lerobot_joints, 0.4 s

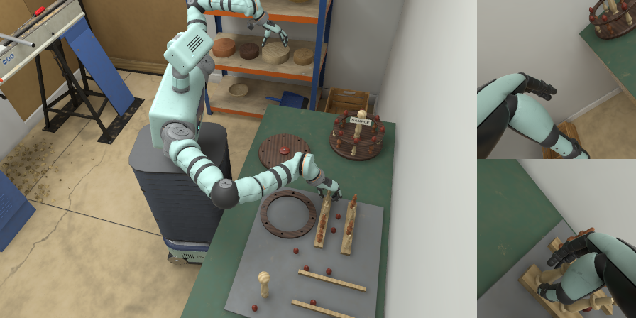R joints 84 73 -76 95 81 -69 79, 617 -303 935, 0 0 -100, 99 -14 0, 26, tips 13 20 104, 20 59 106, 5 59 105. L joints 62 127 -30 123 131 -74 52, 401 369 1147, 0 0 -100, -100 0 0, 81, tips 13 10 103, 18 -89 104, 3 -90 105. Torso joints 206. Base. Camera 452 -1070 2014, -12 65 -75, 99 10 -8
{"right_j1.pos": 84.3, "right_j2.pos": 73.3, "right_j3.pos": -76.1, "right_j4.pos": 95.4, "right_j5.pos": 81.4, "right_j6.pos": -68.7, "right_j7.pos": 78.6, "right_grip.pos": 32, "right_thumb_x.pos": 12.7, "right_thumb_y.pos": 20.1, "right_thumb_z.pos": 104.3, "right_index_x.pos": 19.9, "right_index_y.pos": 58.8, "right_index_z.pos": 105.7, "right_middle_x.pos": 5.3, "right_middle_y.pos": 58.9, "right_middle_z.pos": 105.4, "left_j1.pos": 61.9, "left_j2.pos": 126.8, "left_j3.pos": -29.7, "left_j4.pos": 122.9, "left_j5.pos": 131.4, "left_j6.pos": -74.2, "left_j7.pos": 52.0, "left_grip.pos": 100, "left_thumb_x.pos": 12.7, "left_thumb_y.pos": 10.3, "left_thumb_z.pos": 103.3, "left_index_x.pos": 17.8, "left_index_y.pos": -89.1, "left_index_z.pos": 104.2, "left_middle_x.pos": 3.4, "left_middle_y.pos": -89.6, "left_middle_z.pos": 105.2, "t1.pos": 205.9, "forward.pos": 0.0, "left.pos": 0.0, "turn_left.pos": 0.0}

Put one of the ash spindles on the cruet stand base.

{"right_j1.pos": 83.8, "right_j2.pos": 73.1, "right_j3.pos": -76.2, "right_j4.pos": 95.3, "right_j5.pos": 80.7, "right_j6.pos": -68.1, "right_j7.pos": 78.7, "right_grip.pos": 24, "right_thumb_x.pos": 12.6, "right_thumb_y.pos": 24.1, "right_thumb_z.pos": 104.3, "right_index_x.pos": 19.9, "right_index_y.pos": 53.3, "right_index_z.pos": 105.7, "right_middle_x.pos": 5.3, "right_middle_y.pos": 54.9, "right_middle_z.pos": 105.4, "left_j1.pos": 61.8, "left_j2.pos": 126.8, "left_j3.pos": -29.7, "left_j4.pos": 122.9, "left_j5.pos": 131.3, "left_j6.pos": -74.2, "left_j7.pos": 52.0, "left_grip.pos": 100, "left_thumb_x.pos": 12.7, "left_thumb_y.pos": 10.3, "left_thumb_z.pos": 103.3, "left_index_x.pos": 17.8, "left_index_y.pos": -89.1, "left_index_z.pos": 104.2, "left_middle_x.pos": 3.4, "left_middle_y.pos": -89.6, "left_middle_z.pos": 105.2, "t1.pos": 205.9, "forward.pos": 0.0, "left.pos": 0.0, "turn_left.pos": 0.0}
